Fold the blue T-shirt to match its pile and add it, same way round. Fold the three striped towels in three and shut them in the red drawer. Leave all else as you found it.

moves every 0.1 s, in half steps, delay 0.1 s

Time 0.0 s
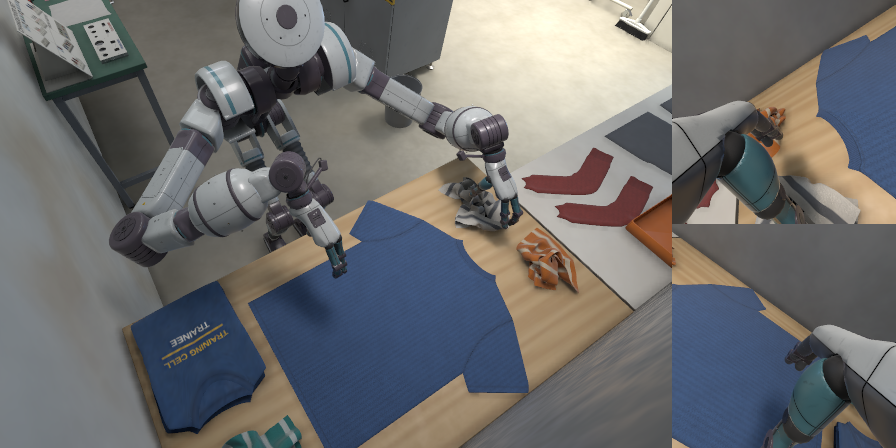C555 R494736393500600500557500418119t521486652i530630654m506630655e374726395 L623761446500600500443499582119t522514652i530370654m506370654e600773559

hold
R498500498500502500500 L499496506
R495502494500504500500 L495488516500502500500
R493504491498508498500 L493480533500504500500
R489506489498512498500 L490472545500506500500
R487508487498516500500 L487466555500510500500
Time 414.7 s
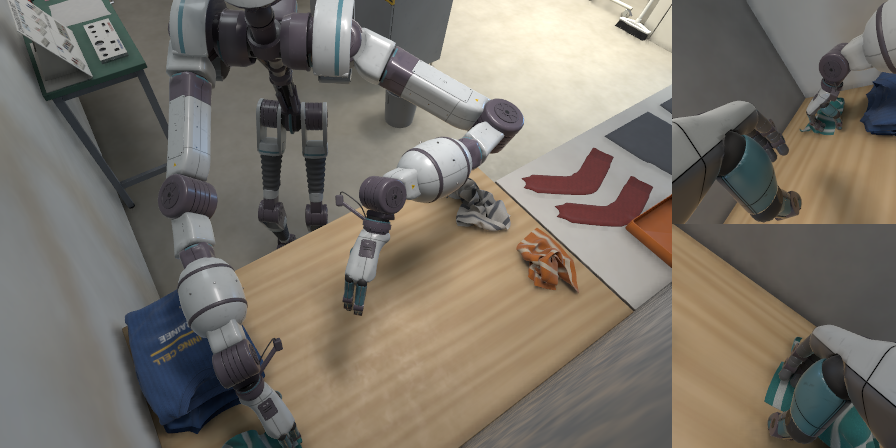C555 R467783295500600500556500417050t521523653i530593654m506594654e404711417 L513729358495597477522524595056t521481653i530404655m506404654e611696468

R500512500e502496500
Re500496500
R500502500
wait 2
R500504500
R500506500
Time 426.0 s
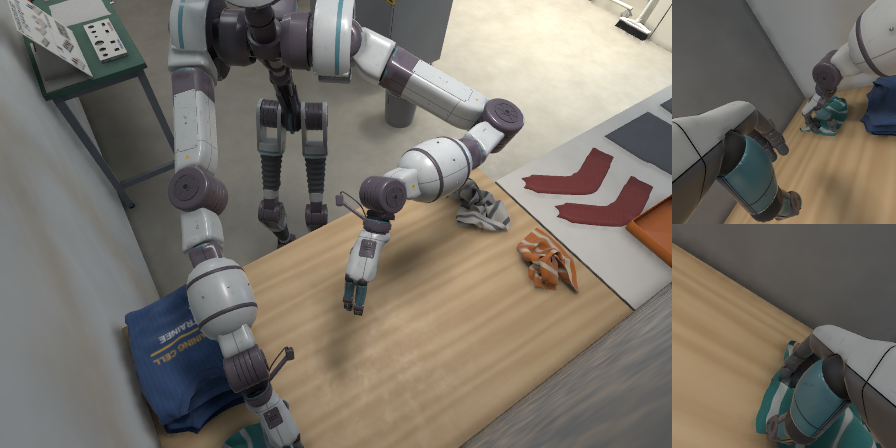C555 R471784290501600498545498411058t521519653i529597655m506597655e415702415 L513729358495597477522524595056t521481653i530404655m506404654e611696468

R500506500
hold
hold
hold
R498506500498500500500t501504500i500495500m500496500
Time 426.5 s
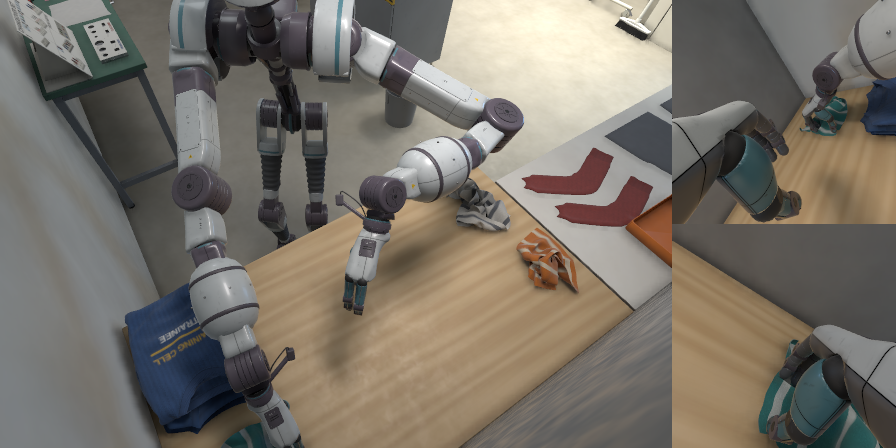C555 R471785290501600498545498411058t521519653i529597655m506597655e417702415 L513729358495597477522524595056t521481653i530404655m506404654e611696468

Rt501505500i500494500m500495500
Ri500494500m500495500
R500506498t500505500i500493500m500495500
Rt500505500i500493500m500495500
Ri500493500m500495500
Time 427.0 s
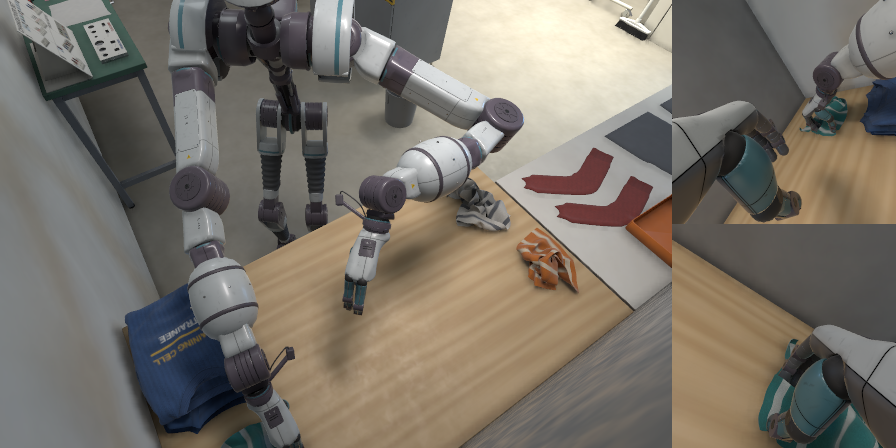C555 R471785290501600498545498411048t522522653i529590655m506591655e415703415 L513728358495597477522524595056t521481653i530404655m506404654e611696468

Rt500505500i500493500m500495500
Rt500506500i500493500m500495500
Rt500506500i500493500m500495500
Rt500506500i500492500m500495500
Rt500507499i500492499m500495500
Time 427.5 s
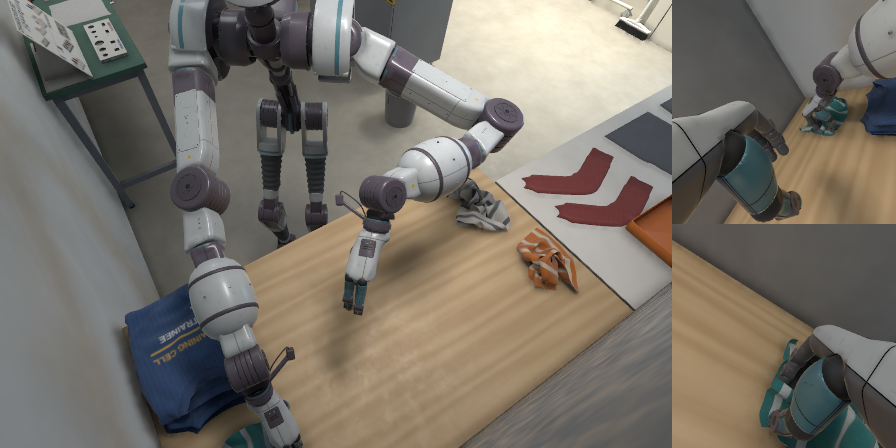C555 R471784290501600498545498411034t521527654i529578655m506583655e416703415 L513728358495597477522524595056t521481653i530404655m506404654e611696468

Rt500507499i500492499m500495500
Rt500507500i500493500m500495500
Rm500495500
Rt500505500i500494500m500495500
Rt501507500i500493499m500495500
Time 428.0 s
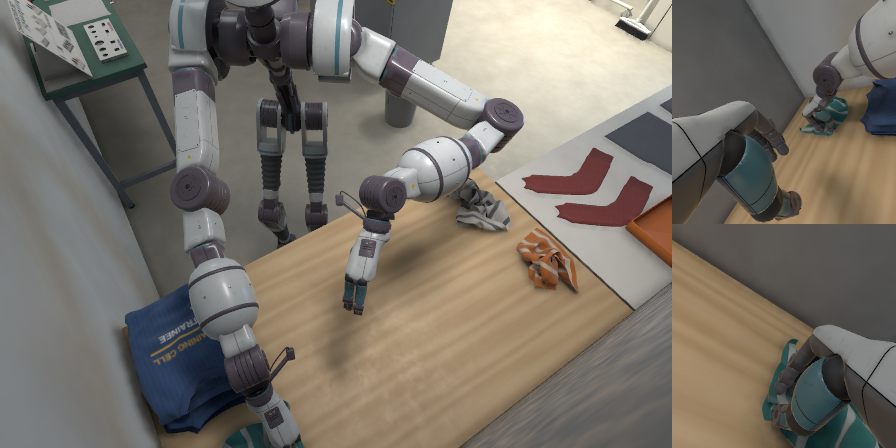C555 R471785290501600498545498411017t521534654i529568655m506575655e415703415 L513728358495597477522524595056t521481653i530404655m506404654e611696468

Rt501507500m500495500
Rt500507500m500494500
Rt500507500m500494500
Rt500508500m500494500
Rt500503499m500494499
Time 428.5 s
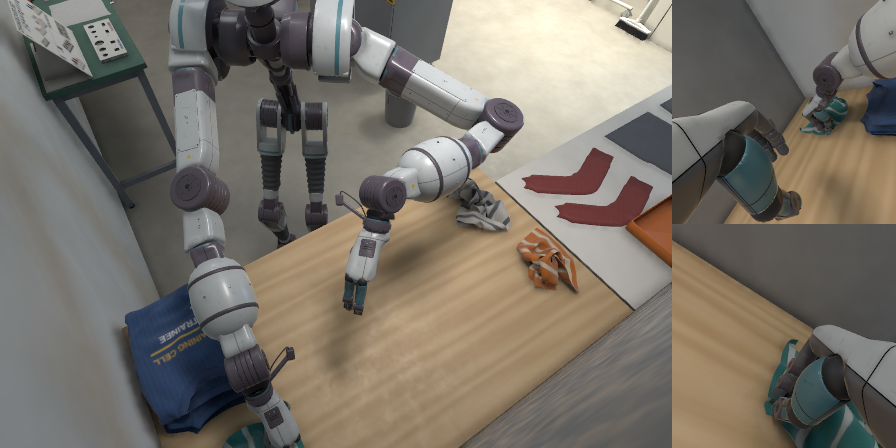C555 R471784290501600498545498411003t521541654i529562655m506568655e415703415 L513728358495597477522524595056t521481653i530404655m506404654e611696468

Rt501506499i500498500m500498499
Rt501516495i500491496m500495497
Rt503527491i499484494m500493496
Rt504532487i499479491m501490495
R500506500
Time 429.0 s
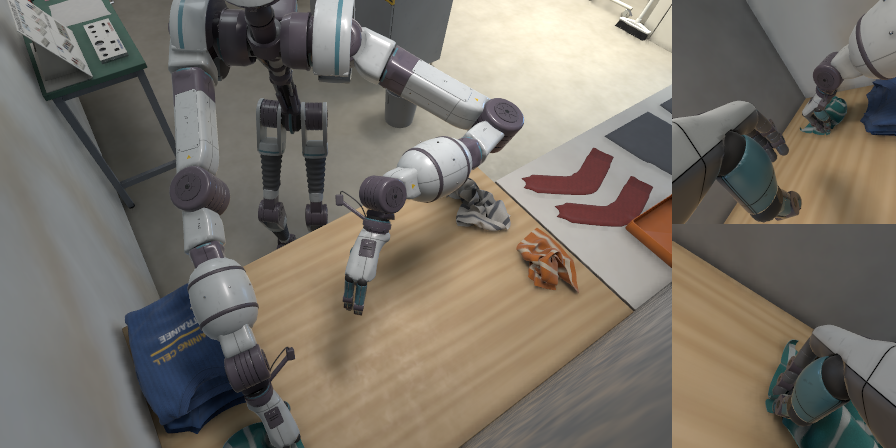C555 R471785290501600498545497411000t521544654i530563655m506564654e415703415 L513728358495597477522524595056t521481653i530404655m506404654e611696468

Ri500479491
hold
hold
hold
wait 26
R500496502 L500500500
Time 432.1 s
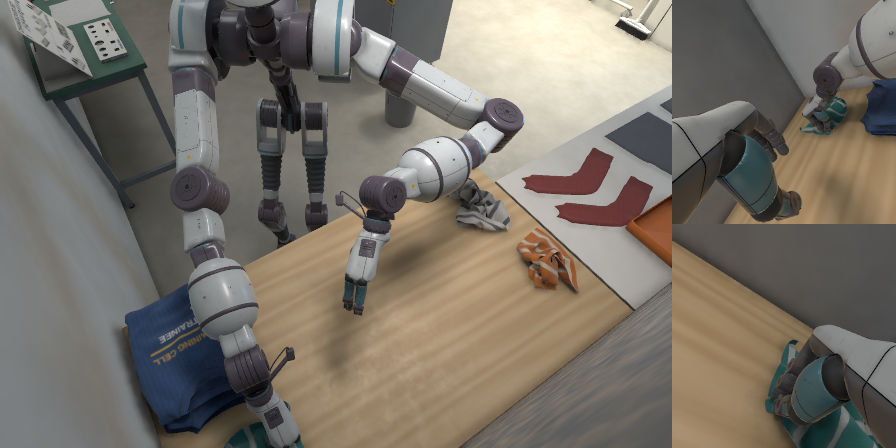C555 R471785289501600497545497411000t521544654i530562655m507562654e415703415 L513728358495597477522524595056t521481653i530404655m506404654e611696468

R500486502
R500470502 L500498502
R500456504 L501496506
R501448506 L501494508
R503444508 L501494508
